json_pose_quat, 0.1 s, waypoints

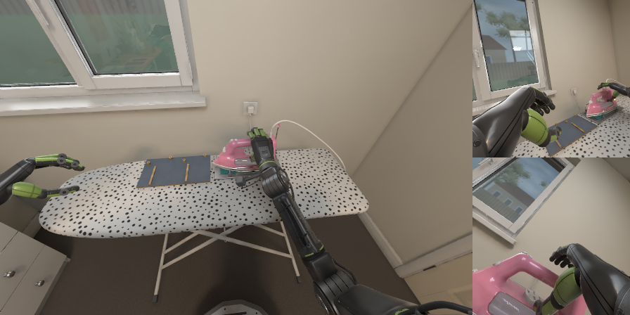R 632 -118 1004, 85 9 -52, 51 5 86, 81, tips 18 -7 121, 21 89 125, 4 90 125, -13 90 121, -28 92 108. L 426 373 1096, 37 -68 -63, -78 14 -60, 36, tips 15 -22 124, 21 -73 126, 4 -72 125, -13 -73 121, -28 -75 109. Base. Head -6 43. Camera 104 -6 1433, 73 -7 -68, -10 -100 0
{"right": {"position": [0.632, -0.118, 1.004], "rotation": [0.326, 0.584, 0.646, 0.368], "gripper": 0.081, "thumb": [0.018, -0.007, 0.121], "index": [0.021, 0.089, 0.125], "middle": [0.004, 0.090, 0.125], "ring": [-0.013, 0.090, 0.121], "little": [-0.028, 0.092, 0.108]}, "left": {"position": [0.426, 0.373, 1.096], "rotation": [0.038, 0.500, -0.753, 0.427], "gripper": 0.036, "thumb": [0.015, -0.022, 0.124], "index": [0.021, -0.073, 0.126], "middle": [0.004, -0.072, 0.125], "ring": [-0.013, -0.073, 0.121], "little": [-0.028, -0.075, 0.109]}, "base": [0.000, 0.000, 0.000], "head": [-0.098, 0.750]}

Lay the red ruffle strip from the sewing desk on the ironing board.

{"right": {"position": [0.601, -0.125, 1.014], "rotation": [0.327, 0.583, 0.648, 0.365], "gripper": 0.069, "thumb": [0.015, 0.007, 0.124], "index": [0.021, 0.083, 0.125], "middle": [0.004, 0.084, 0.125], "ring": [-0.013, 0.084, 0.121], "little": [-0.028, 0.086, 0.109]}, "left": {"gripper": 0.035, "thumb": [0.015, -0.021, 0.124], "index": [0.021, -0.072, 0.125]}, "head": [-0.100, 0.750]}
